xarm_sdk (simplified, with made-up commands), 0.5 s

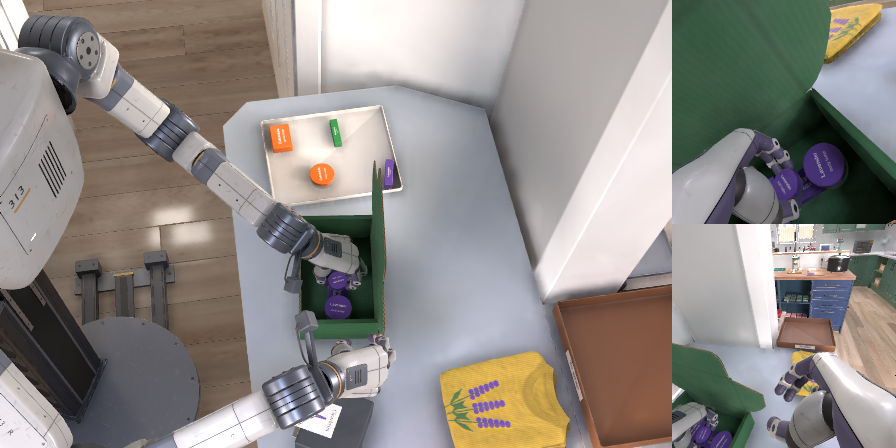R 636 -17 1140, -19 59 -79, 95 31 0, 26, tips 15 26 124, 23 67 125, 6 67 125, -10 40 67, -22 39 60. L 545 190 904, 0 0 -100, -95 -30 0, 31, tips 15 -22 124, 24 -67 125, 6 -69 125, -10 -43 56, -22 -42 51. Base. Camera 717 -522 2443, -12 47 -87, 96 28 2
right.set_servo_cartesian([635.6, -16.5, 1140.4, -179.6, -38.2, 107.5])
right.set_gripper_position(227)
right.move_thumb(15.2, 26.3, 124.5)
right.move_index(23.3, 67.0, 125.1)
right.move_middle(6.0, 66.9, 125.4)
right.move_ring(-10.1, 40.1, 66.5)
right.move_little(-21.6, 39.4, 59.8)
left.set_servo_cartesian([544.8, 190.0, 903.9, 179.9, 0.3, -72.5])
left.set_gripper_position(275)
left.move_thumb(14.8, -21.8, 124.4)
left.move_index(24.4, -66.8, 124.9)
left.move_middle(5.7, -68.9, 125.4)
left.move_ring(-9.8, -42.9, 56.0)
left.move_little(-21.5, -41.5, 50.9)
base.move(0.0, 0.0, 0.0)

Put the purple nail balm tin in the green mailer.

right.set_servo_cartesian([635.9, -16.7, 1140.3, -179.6, -38.2, 107.5])
right.set_gripper_position(225)
right.move_thumb(15.2, 26.4, 124.5)
right.move_index(23.0, 67.4, 125.6)
right.move_middle(6.0, 67.1, 125.4)
right.move_ring(-10.2, 40.3, 66.0)
right.move_little(-21.4, 39.5, 59.8)
left.set_servo_cartesian([544.9, 190.0, 891.9, 180.1, 0.2, -72.4])
left.set_gripper_position(362)
left.move_thumb(14.7, -15.4, 124.7)
left.move_index(24.5, -72.4, 125.3)
left.move_middle(5.8, -74.6, 125.8)
left.move_ring(-9.9, -43.2, 55.8)
left.move_little(-20.8, -40.7, 51.8)
base.move(0.0, -0.1, 0.0)
